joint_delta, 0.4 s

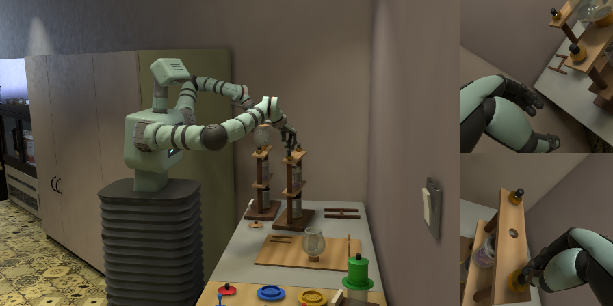R joints 89 44 -55 86 103 -83 39, 575 -41 330, 1 0 -100, 71 70 1, 0, tips 11 38 103, 18 41 105, 3 37 104. L joints 46 126 -35 127 125 -49 28, 393 361 345, 0 0 -100, -97 25 0, 38, tips 13 -14 105, 18 -64 105, 3 -64 105. Torso joints 244. Base. Camera 736 -1928 697, -20 96 -20, 98 20 -3

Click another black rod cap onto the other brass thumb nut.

R515502500492519484502527t501478502i502522502m500524503 L502502500500504499498500t500500500i500500500m500501500 B500500500
